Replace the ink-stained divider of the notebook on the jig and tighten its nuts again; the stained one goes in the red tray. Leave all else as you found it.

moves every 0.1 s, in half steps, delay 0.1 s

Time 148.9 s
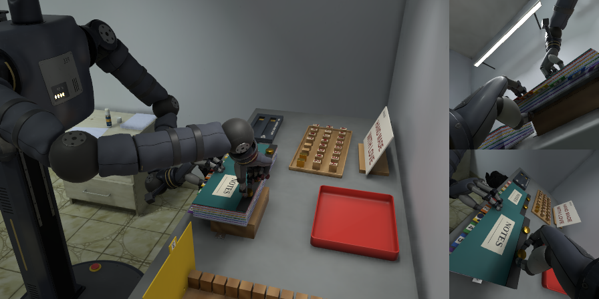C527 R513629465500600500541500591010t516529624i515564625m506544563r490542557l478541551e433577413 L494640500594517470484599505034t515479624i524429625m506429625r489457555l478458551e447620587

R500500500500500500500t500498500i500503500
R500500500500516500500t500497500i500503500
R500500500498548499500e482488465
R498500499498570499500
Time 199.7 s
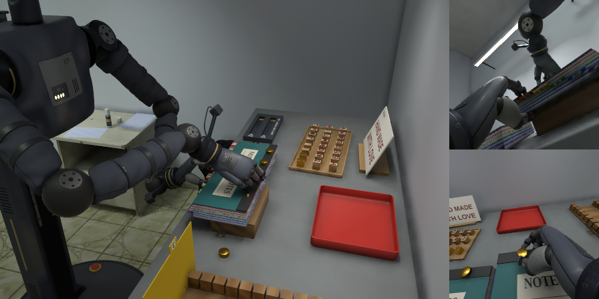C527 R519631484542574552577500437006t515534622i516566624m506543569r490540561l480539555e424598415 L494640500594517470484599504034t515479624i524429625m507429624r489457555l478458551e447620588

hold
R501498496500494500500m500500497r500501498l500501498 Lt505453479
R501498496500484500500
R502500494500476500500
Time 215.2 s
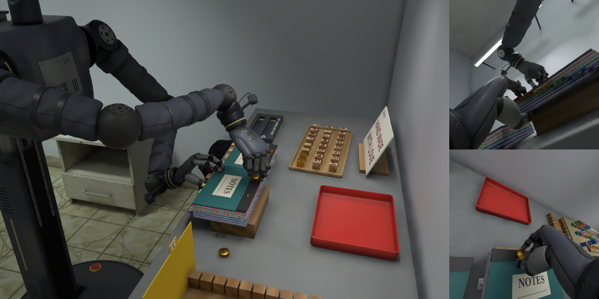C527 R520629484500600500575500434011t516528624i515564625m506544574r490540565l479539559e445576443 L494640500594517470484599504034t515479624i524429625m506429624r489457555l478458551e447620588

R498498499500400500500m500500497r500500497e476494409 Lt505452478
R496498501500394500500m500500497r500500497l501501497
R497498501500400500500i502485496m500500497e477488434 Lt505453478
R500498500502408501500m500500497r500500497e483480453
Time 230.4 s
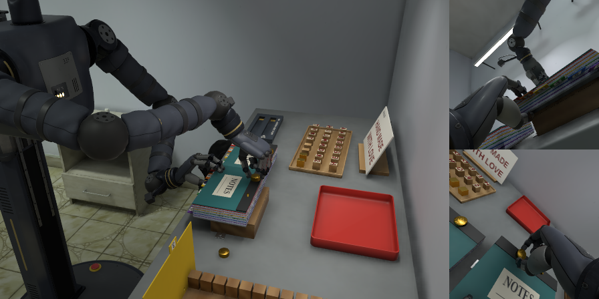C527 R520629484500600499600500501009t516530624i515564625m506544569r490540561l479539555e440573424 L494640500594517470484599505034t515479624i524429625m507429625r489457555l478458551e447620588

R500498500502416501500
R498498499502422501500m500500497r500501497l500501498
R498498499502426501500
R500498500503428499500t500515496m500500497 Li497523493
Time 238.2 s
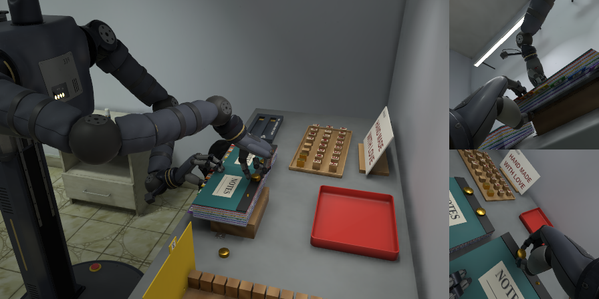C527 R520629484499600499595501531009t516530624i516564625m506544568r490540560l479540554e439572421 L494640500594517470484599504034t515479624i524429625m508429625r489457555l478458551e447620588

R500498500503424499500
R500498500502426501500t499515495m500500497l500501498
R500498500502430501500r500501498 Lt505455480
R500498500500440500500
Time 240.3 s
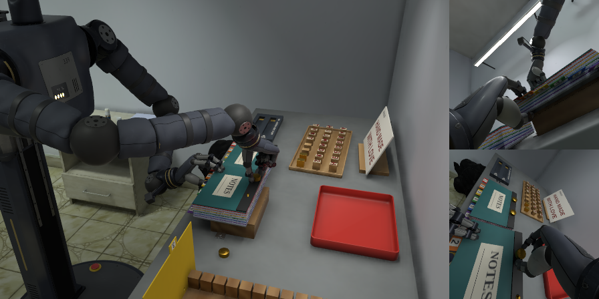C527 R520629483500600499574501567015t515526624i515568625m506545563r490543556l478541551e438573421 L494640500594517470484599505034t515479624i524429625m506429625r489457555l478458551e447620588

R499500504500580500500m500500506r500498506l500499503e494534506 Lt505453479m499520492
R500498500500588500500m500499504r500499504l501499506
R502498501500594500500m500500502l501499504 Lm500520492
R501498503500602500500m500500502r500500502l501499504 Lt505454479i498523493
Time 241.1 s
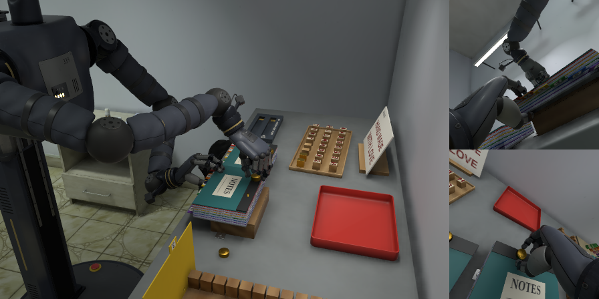C527 R520629484501600501580500440016t515525625i515568626m506543571r490541563l479539559e444577442 L494640500594517470484599504034t515479624i524429625m507429625r489457555l478458551e447620588

R498500499t500506500i500494500
Rt500504499i500496499
R498500499500484500500t501510497i501490497m500500498r500501498l501500498 Lt505454479
R500500500500448500500t501517495i502485495m500500497r500500497e492496445 Lm500520492
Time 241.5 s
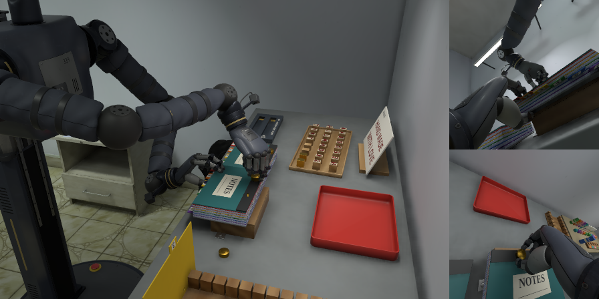C527 R520629484500600501570500428011t515528625i515565626m506543574r490540566l478539560e444577445 L494640500594517470484599504034t515479624i524429625m506429625r489457555l478458551e447620588

R498500499500416500500t501518494i503484494m500500497l501500497
R498498499500398500500t501518494i503483494m500500497r500500497l501500497e476494409
R498498499500394500500m500500497r500500497
R498498499500400500500m500500497r500500497l500500498e481488440 Lt505454480
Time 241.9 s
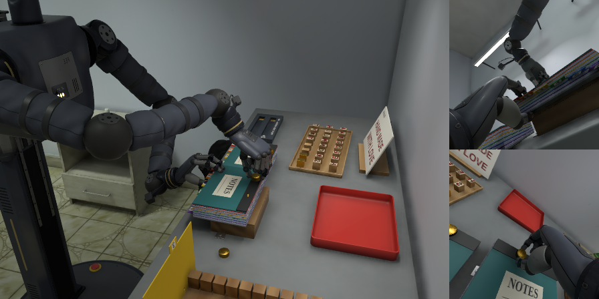C527 R520629484499600500599501484009t516530624i515564625m507543570r490540562l479539556e440576426 L494640500594517470484599504034t515479624i524429625m507429625r489457555l478458551e447620588

R500498500502408501500m500500497r500500497l500500498e485482455 Lt505455480m498519493
R500498500503416499500
R500498500503420499500m500500497r500501497l500501498
R498498499502424501500 Lt505454480
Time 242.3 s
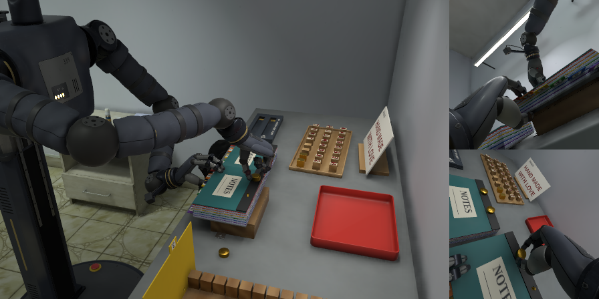C527 R520629484499600499591501541009t516530624i515564625m507544567r490540559l479539554e438574421 L494640500594517470484599504034t515479624i524429625m506429625r489457555l478458551e447620588

R500498500502426501500t500517495m500500497l500501498 Lt505454479m499519492
R500498500500430500500
R500498500500444500500m500501498r499501499l500501499
R498498499500460500500t500512497i502487497r500501499 Lm499520492
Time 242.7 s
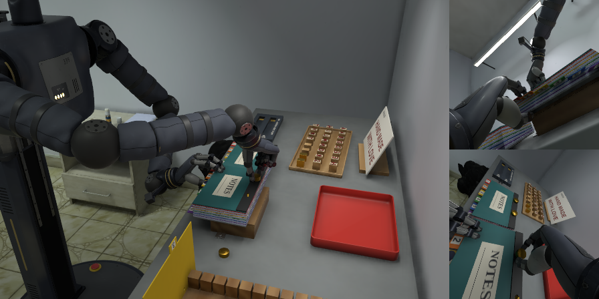C527 R520629484499600499556501583009t516530624i515564625m507544564r490541557l479540552e439577425 L494640500594517470484599505034t515479624i524429625m506429625r489457555l478458551e447620588

R498498499501478498500t500503499i501496499m500500501r500501500 Lt505453479i497523493
Rt500499500i500501500r500499501l500499501
Rt500497500i500502500r500499501
R499500502500510500500t500497500i500502500 Lt505454479
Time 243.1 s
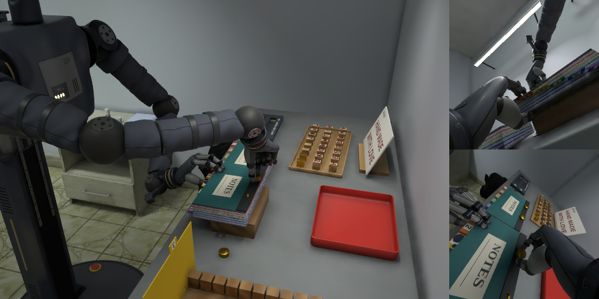C527 R520629483500600500540500592011t516529624i515567626m507544564r490541557l478541552e441577429 L494640500594517470484599505034t515479624i523429625m506429625r489457555l478458551e447620588

R499500502500538500500e491492468 Lm500520492
R498500499500564500500t500498500m500500501r500500501 Lt505453478
R498498499500574500500m500499504r500500502l501499502
R497498501502574501500m500500506l501498503e495490477
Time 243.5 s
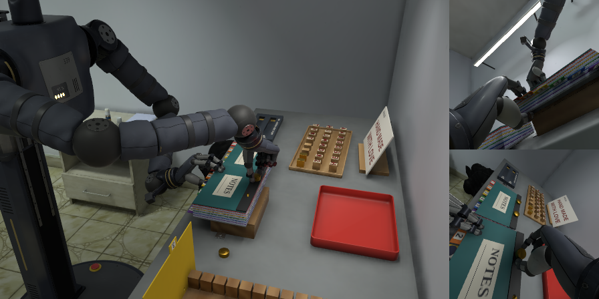C527 R520629483500600499567500574014t516526624i515568626m507544565r490540558l478540553e438574421 L494640500594517470484599505034t515479624i523429625m507429625r489457555l478458551e447620588

R499498502500574500500m500500505r500500502 Lt505454479
R499500502500578500500m500500502r500500502l500500502
R499498502500584500500t499499500m500500502l500500502
R499498502500590500500m500500502r500500502
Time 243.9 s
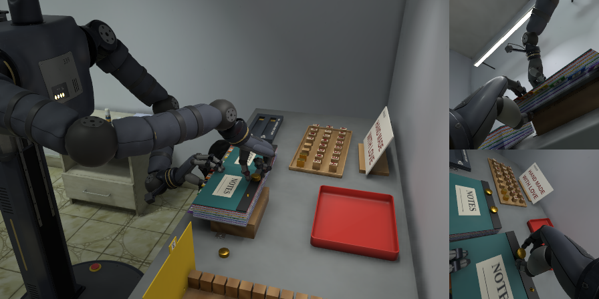C527 R520629483500600500594501534015t516526624i515568626m507543570r490540560l479538555e438573421 L494640500594517470484599505034t515479624i523429625m507429625r489457555l478458551e447620588

R501498503500600500500r500500502l501500502
R501500503500608500500m499500502e527502582
R499500502500612500500m499500502r500500502l501500502
R497498501498592499500t500505500i500494500r500500503l500501502
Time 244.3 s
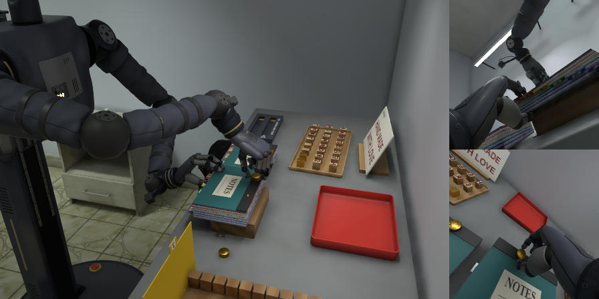C527 R520629484500600501589500454015t515525624i516568626m506543573r490540563l479538558e444574437 L494640500594517470484599505034t515479624i523429625m507429625r489457555l478458551e447620588

R497500501497550501500
R498500499i500494500
R498500499500500500500i500496499
R498500499500480500500t501509498i501490497m500500499r500500499l500500499
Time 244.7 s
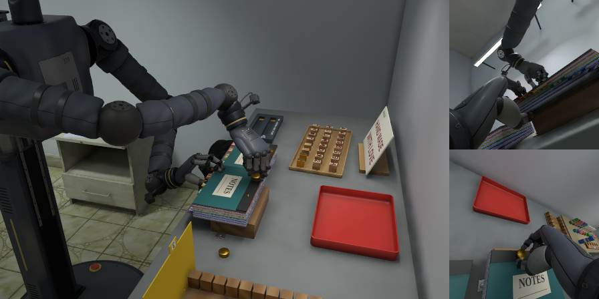C527 R520629484500600500570500428011t515527625i515565626m506543574r490540566l479539560e445575444 L494640500594517470484599505034t515479624i523429625m507429625r489457555l478458551e447620588

R500500500500444500500t502516495i502485494m500500497r500500497l500500497e493494443
R498500499500414500500t502518494i503484494l501500497
R498500499500398500500t501518494i503483494m500500497r500500497
R497498501502394501500m500500497r500500497l501501498e478492424
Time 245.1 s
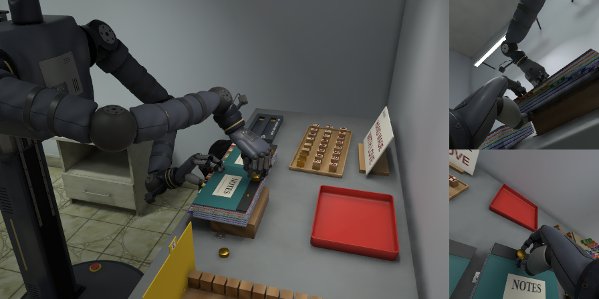C527 R520629484500600500594500467009t516529624i516563625m506543571r491540563l479539557e442574429 L494640500594517470484599505034t515479624i523429625m507429625r489457555l478458551e447620588

R497498501502402501500t499517495m500500497l500500498 Li498522493
R497498501500410500500m500500497r499500497l500500498e485486460
R500498500500418500500m500500497r499500497l500500498
R500498500502422501500
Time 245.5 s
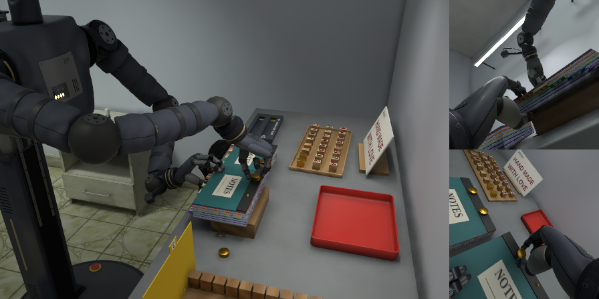C527 R520629484500600499593501536009t516529624i516563625m506543568r490540560l479540555e439572421 L494640500594517470484599505034t515479624i523429625m507429625r489457555l478458551e447620588

R498498499502426501500m500500497r500501498l500501498
R500498500503428499500
R500500500502432501500
R498498499502444501500m500501498r500501499l500501498
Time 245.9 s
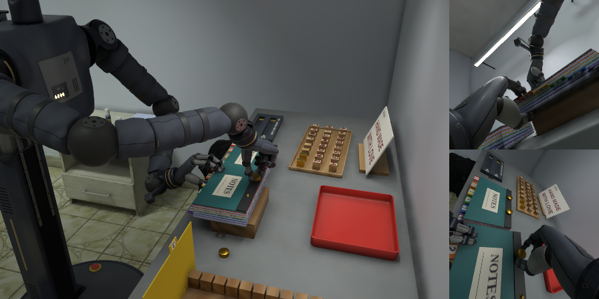C527 R520629484500600500562500579009t516530624i516564625m506543564r490541558l478541552e440575425 L494640500594517470484599505034t515479624i523429625m507429625r489457555l478458551e447620587

R498498499500460500500
R498498499500478500500
Rm500501499r500501499
hold
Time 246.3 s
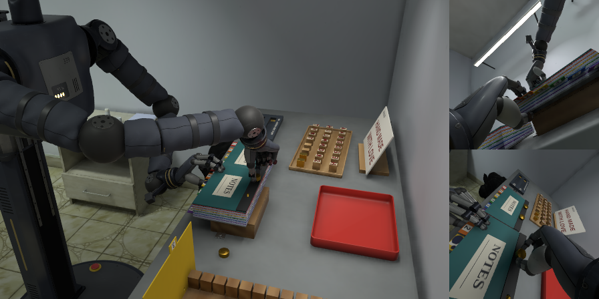C527 R520629484500600500541500591009t516530624i516564625m506544563r490542557l478542551e441576429 L494640500594517470484599504034t515479624i523429625m507429625r489457555l478458551e447620587

hold
hold
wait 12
R498500499500498500500t499509498i501490497
Rt500501500i500499500
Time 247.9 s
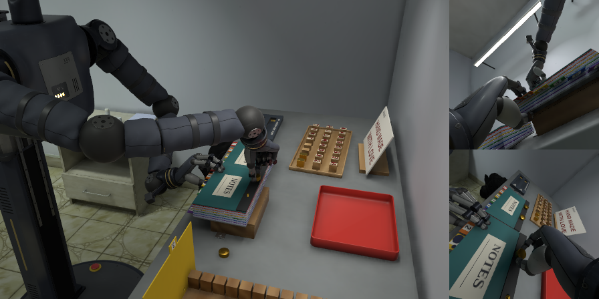C527 R520629484500600500540500592010t515530624i516564625m506545562r490542556l478542551e441576429 L494640500594517470484599504034t515479624i523429625m507429625r489457555l478458551e447620587

R498498499500500500500t500499500i500501500
R500498500500508500500t500497500i500502500 Li498522493
R500500500500534500500t500497500i501502500
R497500501498562499500i500501500e488484452
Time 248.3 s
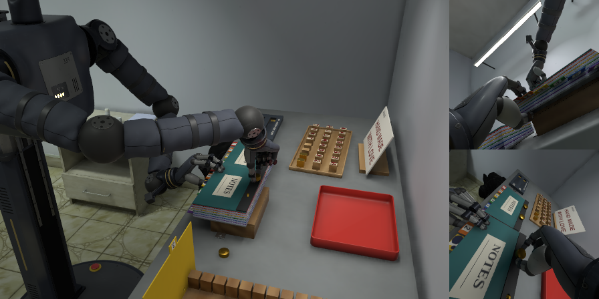C527 R520629484500600500549500587014t515527624i515567626m506545562r490542556l478542551e440576427 L494640500594517470484599504034t515479624i523429625m507429625r489457555l478458551e447620587

R497498501500574500500
R497498501502574501500e488492471
R499500504502574501500m500499503r500499502l500499501e490524493 Lt505454480
R499500502500582500500m500499505r500498503e495532509
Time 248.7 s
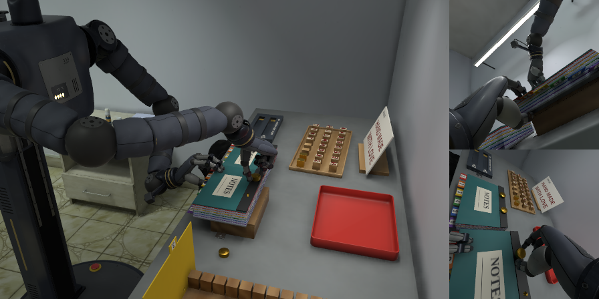C527 R520629484499600500587501549015t515526624i515568626m506545563r490542556l478541551e438575420 L494640500594517470484599504034t515479624i523429625m507429625r489457555l478458551e447620588

R500498500498590499500i500501500m500499507r500497503l501498505
R500498500498596499500m500498504r500499505 Li498522493
R501500503500604500500t500499500m500498504 Lt505455480
R501500503500610500500m500499503r500500503l500500502e529496582
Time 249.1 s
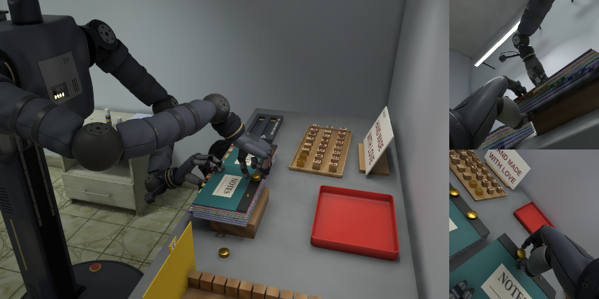C527 R520629483499600500600501491015t515526624i515569626m506543569r490540561l479539555e439578425 L494640500594517470484599504034t515479624i524429625m507429625r489457555l478458551e447620588

R499500502498612499500r500500502l500500502e532478598
R498498499498588499500t500504500i500494499m500502504r500500504l500500504
R497498501497544501500
R498500499t500504500i500494500 Lm498519492
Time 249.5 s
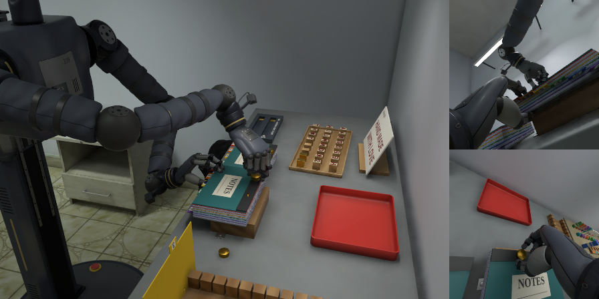C527 R520629484500600500570500429012t515527624i515565625m506543573r490540566l479539559e444576444 L494640501594517470484599504034t516479624i524429625m507429625r489457555l478458551e447620588

Rt500501500i500499500 Li497521493
R498500499500478500500t500507498i501494498m500500499r500500499l500500499
R500500500500442500500t501513496i502488496m500500497r500500497l500500497 Lt505454479
R498500499500412500500t501517495i502484495l501500497e481494412 Lt505453478i498522493m499520492
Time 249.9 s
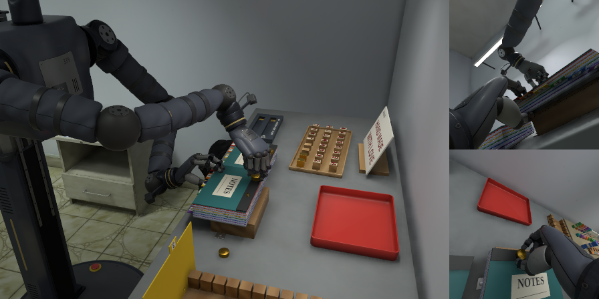C527 R520629484500600500582500443010t516529624i516564625m506544573r490540565l478539559e443577439 L494640500594517470484599505034t515479624i523429625m506429625r489457555l478458551e447620588

R498498499500396500500m500500497r500500497 Lt505452478i498523493
R498498499500394500500i502484495m500500497r500500497l501501498
R498498499502402501500m500500497l500500498e479486439
R498498499502410501500m500500497r500500497l500500498 Lt505454479m500520492
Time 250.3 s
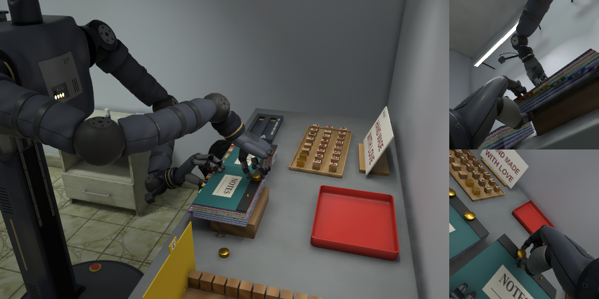C527 R520629484499600499599501514009t516530624i515564625m506544569r491540561l479540556e439574423 L494640500594517470484599505034t515479624i524429625m505429625r489457555l478458551e447620588

R498498499502416501500m500500497r500500497l500500498 Li497522493
R500498500503420499500
R501498498501424498500m500500497r500501497l500501498 Lt505454480
R500498500500426500500 Lt505454479
